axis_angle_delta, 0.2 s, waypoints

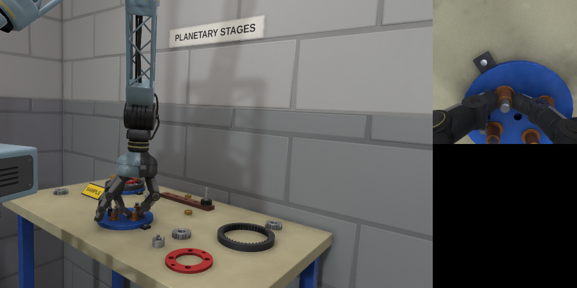R 547 -72 40, -3 3 -100, -61 79 4, 13, tips 0 -20 175, 30 98 176, 0 17 177, -30 95 176. Base. Camera -239 -569 348, 94 31 -11, 32 -95 5

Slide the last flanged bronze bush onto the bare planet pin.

position: 0.0 0.0 -0.1; rotation: -0.75 -0.60 0.28 0.1; gripper: 0.0; thumb: 0.0 1.2 -0.5; index: 0.0 0.0 0.0; middle: 0.0 -2.0 -0.8; ring: 0.0 0.0 0.0
base: 0.0 0.0 0.0
